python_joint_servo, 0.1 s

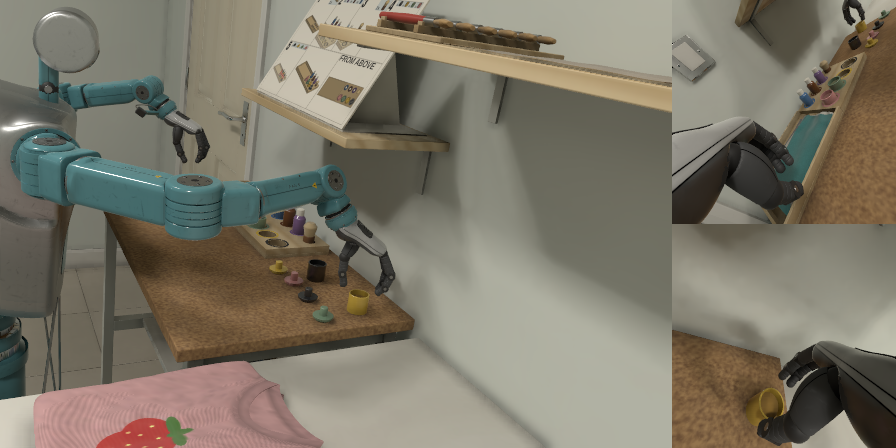R joints 107 56 -88 76 59 -72 59, 670 -455 61, 0 0 -100, 82 -57 0, 57, tips 15 11 125, 22 83 126, 4 83 125. L joints 87 78 -57 122 84 -59 15, 526 288 122, 15 -9 -98, -85 49 -18, 23, tips 15 -28 124, 21 -65 125, 4 -66 125. Torso joints 169. Base. Camera 13 -1403 563, 49 81 -32, 87 -47 15
right.servo_j([1.863, 0.979, -1.541, 1.325, 1.033, -1.265, 1.028])
right.gripper.move(0.057)
right.move_thumb(0.015, 0.011, 0.125)
right.move_index(0.022, 0.083, 0.126)
right.move_middle(0.004, 0.083, 0.125)
left.servo_j([1.511, 1.368, -0.992, 2.122, 1.462, -1.025, 0.253])
left.gripper.move(0.023)
left.move_thumb(0.015, -0.028, 0.124)
left.move_index(0.021, -0.065, 0.125)
left.move_middle(0.004, -0.066, 0.125)
torso.move(0.169)
base.move(0.000, 0.000, 0.000)

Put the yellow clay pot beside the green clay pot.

right.servo_j([1.838, 0.985, -1.543, 1.333, 1.021, -1.244, 1.043])
right.move_middle(0.004, 0.082, 0.125)
left.move_thumb(0.015, -0.027, 0.125)
left.move_index(0.021, -0.066, 0.125)
